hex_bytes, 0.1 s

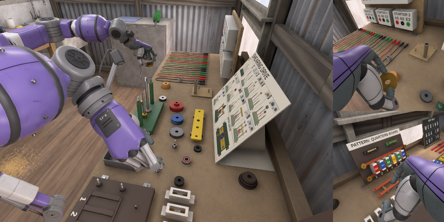R -19 290 265, 53 82 21, 37 0 -93, 25, tips 16 19 106, 16 74 108, 6 44 74, -10 40 66. L -86 368 923, 26 94 -23, -67 0 -74, 21, tips 17 -21 107, 17 -71 108, 6 -44 63, -10 -43 57. Base. Camera 529, 0 58 82, 100 0 0

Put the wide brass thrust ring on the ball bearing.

800800800800800800BD68008008008008008008008008008008008008C88CA7FB800800800F03800800800800800800800800800800800800800800800
